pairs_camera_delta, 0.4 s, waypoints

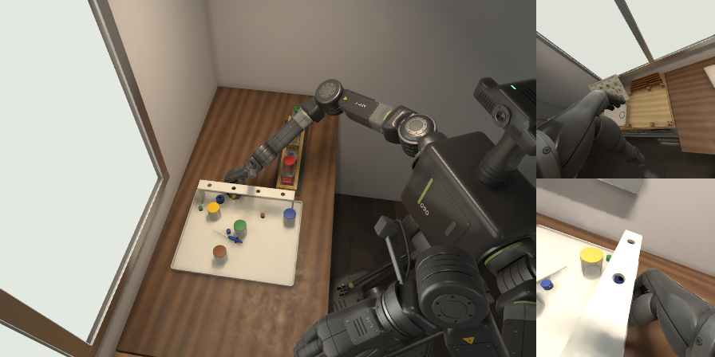R -131 66 1384, -8 84 54, -97 -19 15, 2, tips 15 34 124, 16 60 125, 6 43 71, -9 40 63, -21 39 57. L 104 254 555, 1 62 79, 96 -23 17, 96, tips 15 12 123, 21 -106 124, 4 -106 125, -13 -107 122, -28 -104 102. Base. Camera 1154, 0 -61 -79

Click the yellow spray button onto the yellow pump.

R: position x=+3 y=-17 z=-10 rotation rx=+0.1 ry=-0.1 rz=+0.1 grip=-2 thumb thumb_x=+2 thumb_y=+12 thumb_z=-4 index index_x=+2 index_y=-12 index_z=-4 middle middle_x=+0 middle_y=+0 middle_z=-4 ring ring_x=-1 ring_y=+0 ring_z=-4 little little_x=+1 little_y=+1 little_z=-3 | L: position x=+0 y=+0 z=+0 rotation rx=+0.2 ry=-0.2 rz=+0.1 | base forward=+0 left=+0 turn_left=+0.0
